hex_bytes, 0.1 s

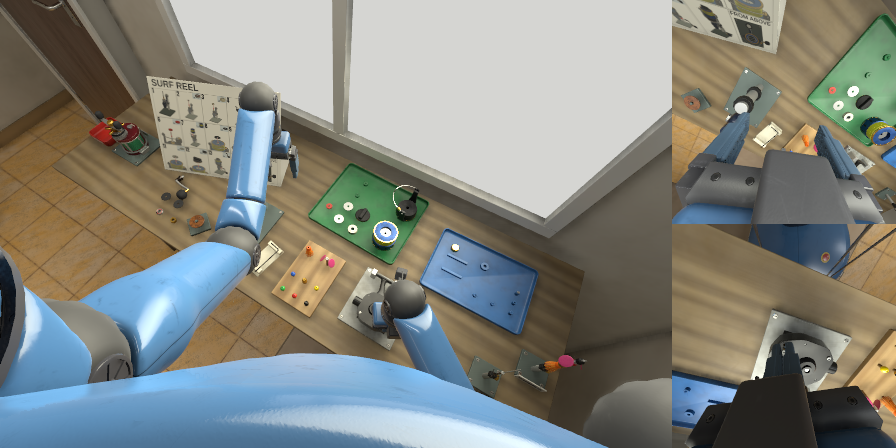R 129 816 167, 0 100 0, -100 0 2, 5. L -160 678 544, 0 100 0, 99 0 -12, 94. Base. Camera 896, 0 87 49, 100 0 0

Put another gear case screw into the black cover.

7FF80081C800800800FF2800800800800800800000800800800
